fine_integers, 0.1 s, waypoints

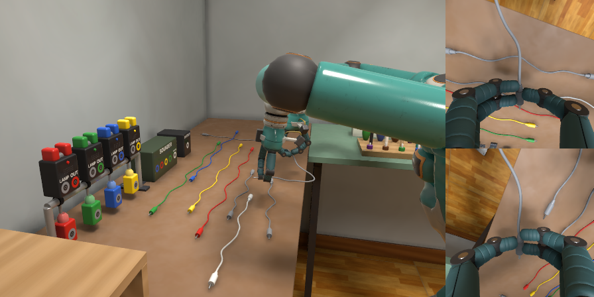R 494 -194 80, 10 -12 -99, 80 59 1, 3, tips 0 -11 129, 12 8 129, -12 10 130. L 518 10 71, 13 4 -99, -36 93 -1, 3, tips 0 11 129, 12 -9 129, -12 -10 131. Base. Camera 298 852 414, 36 -89 -29, -93 -37 0
49426,-19391,7956,13493,26755,-971,295,0,-1103,12880,1152,826,12938,-1151,978,13041,51786,1012,7075,-5457,29596,206,317,0,1095,12903,1152,-863,12945,-1151,-999,13058,0,0,0

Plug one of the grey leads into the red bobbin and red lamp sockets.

49980,-18090,8956,11922,27454,-843,0,0,406,11859,1151,-292,12295,-1151,-427,12206,52938,829,7675,-2062,30027,-29,0,0,-417,11883,1152,258,12295,-1152,393,12241,0,-1,0
